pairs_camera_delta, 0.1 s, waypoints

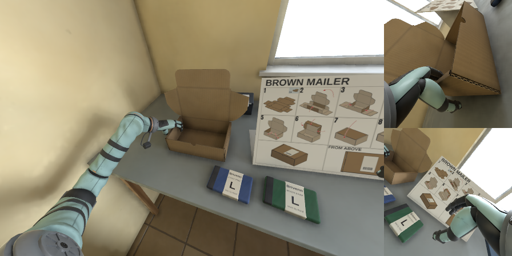R 343 108 225, 0 59 81, 22 -79 58, 53, tips 13 7 105, 17 72 105, 3 72 105. L -78 20 640, 26 42 87, -86 50 1, 43, tips 12 -12 105, 18 -67 105, 4 -68 106. Base. Head 29 28. Camera 459, -13 -75 -65

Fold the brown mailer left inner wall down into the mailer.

R: position x=+0 y=+0 z=+0 thumb thumb_x=+0 thumb_y=-1 thumb_z=-1 index index_x=+0 index_y=+0 index_z=+0 middle middle_x=+0 middle_y=+0 middle_z=+0 | L: position x=-31 y=-2 z=+9 rotation rx=-0.6 ry=-5.1 rz=-3.7 grip=-1 thumb thumb_x=+0 thumb_y=+0 thumb_z=+0 index index_x=+0 index_y=+0 index_z=+0 middle middle_x=+0 middle_y=+1 middle_z=+0 | base forward=+0 left=+0 turn_left=+0.0 | head pan=-0.4 tilt=+0.0
